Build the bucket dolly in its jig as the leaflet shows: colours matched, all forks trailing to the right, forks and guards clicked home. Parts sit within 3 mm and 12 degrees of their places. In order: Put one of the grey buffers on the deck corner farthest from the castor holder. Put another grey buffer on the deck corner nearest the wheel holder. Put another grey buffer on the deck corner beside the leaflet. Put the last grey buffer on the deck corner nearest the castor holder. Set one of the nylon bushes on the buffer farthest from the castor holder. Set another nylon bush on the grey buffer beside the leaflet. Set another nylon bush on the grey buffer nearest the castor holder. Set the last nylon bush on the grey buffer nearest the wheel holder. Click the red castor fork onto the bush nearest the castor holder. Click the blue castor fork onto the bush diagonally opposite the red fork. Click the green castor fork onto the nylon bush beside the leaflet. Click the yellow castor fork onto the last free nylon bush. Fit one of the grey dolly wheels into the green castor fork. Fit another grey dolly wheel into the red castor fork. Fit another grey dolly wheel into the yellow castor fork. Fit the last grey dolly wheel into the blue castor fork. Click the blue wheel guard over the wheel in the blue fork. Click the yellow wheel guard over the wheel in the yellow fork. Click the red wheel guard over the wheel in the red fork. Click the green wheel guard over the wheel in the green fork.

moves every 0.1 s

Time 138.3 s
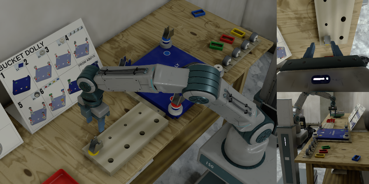C546 R462765462500600500574501433052e543684437

R493523474
R497518487
R499510497
R500505500
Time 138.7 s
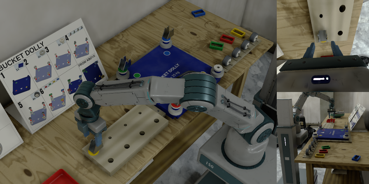C546 R460773455500600500574500433052e541688433

hold
hold
R501502500
R501517500500500499500
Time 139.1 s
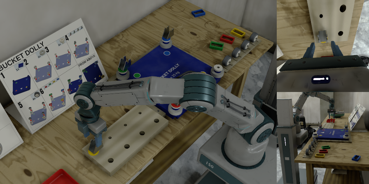C546 R460774455499600500574500433052e541688433

R502532500
R501536501
R501527501
R501513500
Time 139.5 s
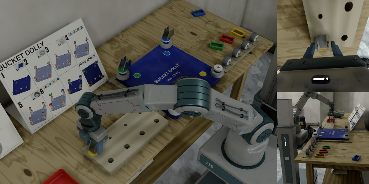C546 R460786455500600500574500433052e537691432

hold
R500500500
R500499500500500500467
hold
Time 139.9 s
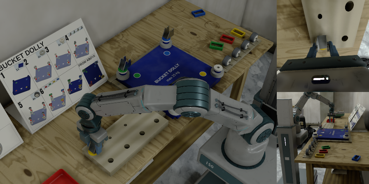C546 R460787455500600500574500433037e537692432

hold
R500500500
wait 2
R500485500
R501470501
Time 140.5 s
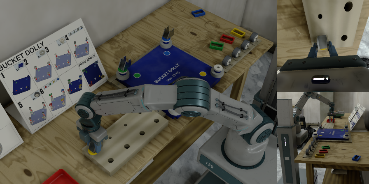C546 R460783455501600500574500433033e537691432

R508460507
R518462514
R530468524
R539474531
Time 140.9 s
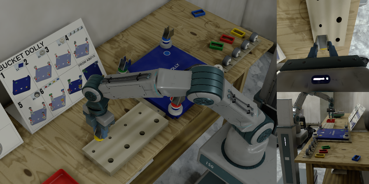C546 R469769462500600500574500433033e546683436

R544481535
R545485536
R545488537
R545490538
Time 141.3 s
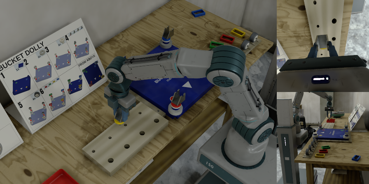C546 R487763476500600500574500433032e560672443

R546491537
R546492537
R546493537
R546494538
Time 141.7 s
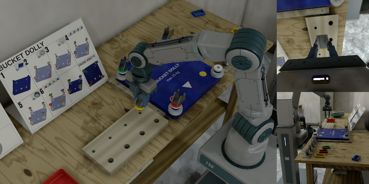C546 R503761490500600500574500433032e574665453

R546495538
R546496537
R546497537
R546497537
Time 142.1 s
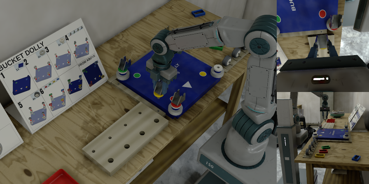C546 R521759505500600500574500433032e589662463

R546497537
R546497537
R546498537499500500500
R546499538
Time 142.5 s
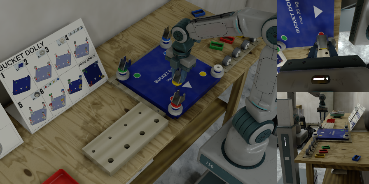C546 R540758520500600500574500433032e604662472

R545500538e523503511
R545500537
R546500537
R546500538e512502507
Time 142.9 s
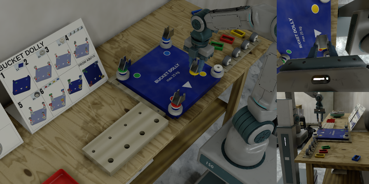C546 R561758537500600499574500432032e612663475

R545501538e513503511
R545502538e518505516
R545504538e523508520
R544506537501499500500e527511523
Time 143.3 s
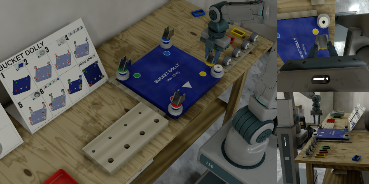C546 R579759552500600499574500433032e619665481

R537510531
R528513523
R515514513
R505513505500500499500
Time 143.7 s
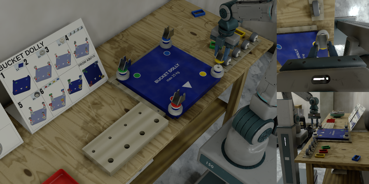C546 R589764560500600500574500433032e628669489

R500508500
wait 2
R500499500
hold
R500501500501500500500
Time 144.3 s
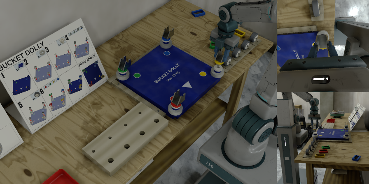C546 R589766560500600500574500433032e628670490

R501503501502501498500
R502505501502501498500
R501505501
R500506500501500500500
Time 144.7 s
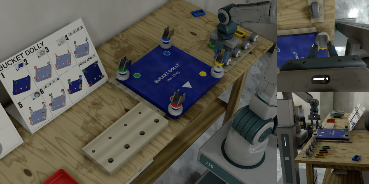C546 R590768560502600502574500432032e627670491

R500506500
R500506500
R500506500
R500506500
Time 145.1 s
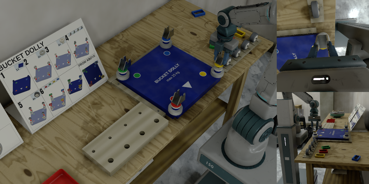C546 R590770560502600503574500432032e627670492

R500506500e495500502
R500505500e493499501
R500505500e493499501
R500505500
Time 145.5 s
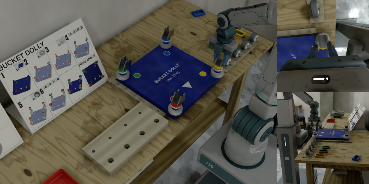C546 R590773560502600503574500432032e626670492

R500506500
R500506499
hold
hold
hold
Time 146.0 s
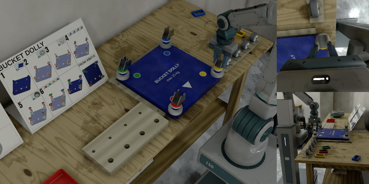C546 R590774560502600502574500432032e626670493

R500502500e493498500
R500502500500500499500e487496498
Re484495497
R500506500
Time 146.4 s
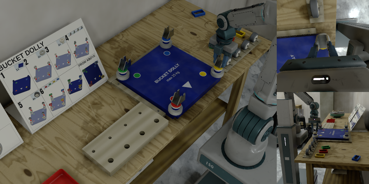C546 R590774560502600502574500432032e622669492

R500511500
R500514500
R500515500
R500516500
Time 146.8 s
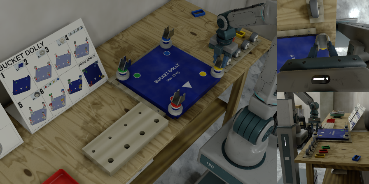C546 R590775560502600502574500432033e622669493

R500515500
R500510500
R500502500
R500499500
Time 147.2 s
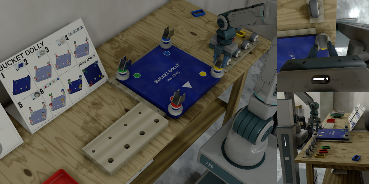C546 R590775560502600502574500432033e622669492

R500497500
hold
R500496500
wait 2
R500500500500500500500
hold
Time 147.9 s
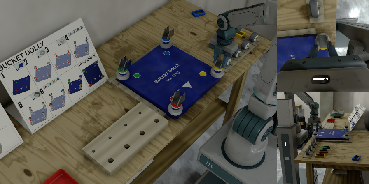C546 R590775561502600502574500432033e622669492

hold
hold
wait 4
R500500500500500500515
hold
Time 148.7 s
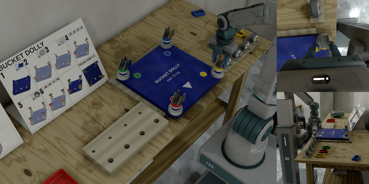C546 R590775561502600502574500432048e622669492

hold
hold
R500499500
R500487500500500499500
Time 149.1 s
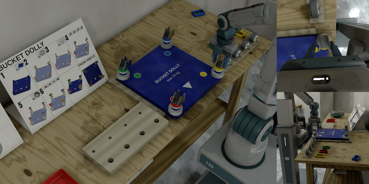C546 R590774561502600502574500432048e622669492

R500472500
R499465499
R500467500
R500479500
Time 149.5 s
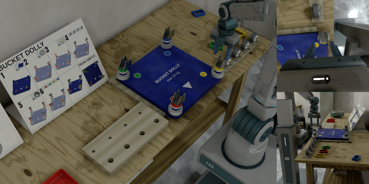C546 R590761560503600502574500432048e618666485

R500491500
hold
hold
B498500500
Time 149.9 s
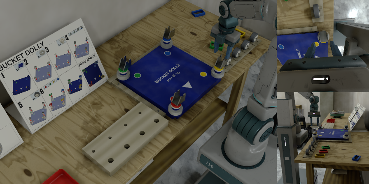C546 R590760560502600502574500432048e617665484

B489500501
B475500502
B459500503
B447500503
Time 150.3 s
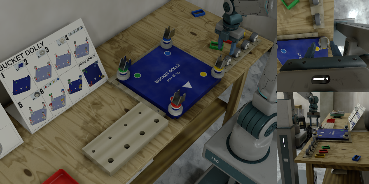C546 R597760568503600502574500433048e623665490

B438500504
B435500504
B436500505
B442500504
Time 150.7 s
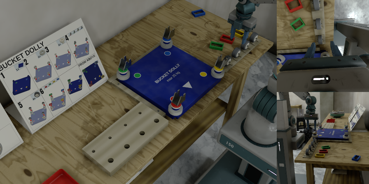C546 R613760587502600502575500434048e640665509

B451500504
B463500503
B478500502
hold
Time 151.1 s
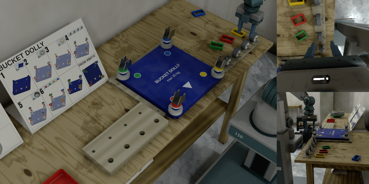C546 R622760597502600502575500434048e651666521

hold
hold
hold
hold
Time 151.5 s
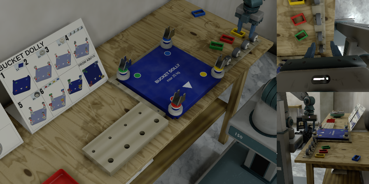C546 R622760596502600502575500434048e651665520

hold
R497515501499501501493
R494530502
R491540503498501502500
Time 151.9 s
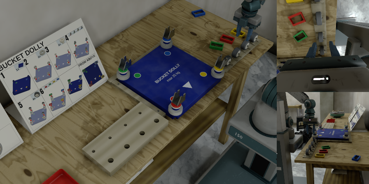C546 R620768597501600501575500434041e653667525

R491538503499502501500e506512529
R494529502499502501500e499508521
R497518501e495503511
R499508500
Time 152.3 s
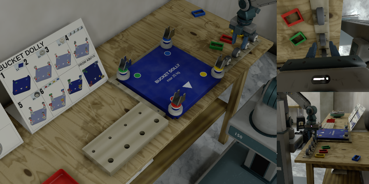C546 R618778597500600500573500432041e654671534

hold
R500500500
hold
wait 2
Re492497497
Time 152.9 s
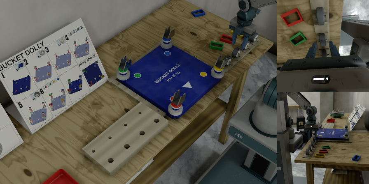C546 R618779597500600500573500432041e654671534

Re487496496
R500502500e487497497
R500511500e492500503
R500518500e497503509
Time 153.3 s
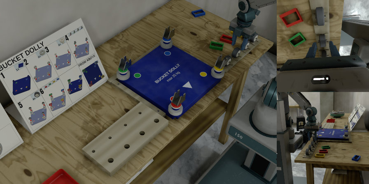C546 R618781597500600500573500432041e650670534

R499518499
R500513500
hold
R500502500
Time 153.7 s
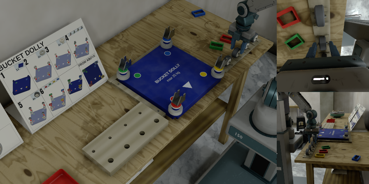C546 R618786597500600500573500432041e650672537

R500500500501500500460
hold
hold
hold
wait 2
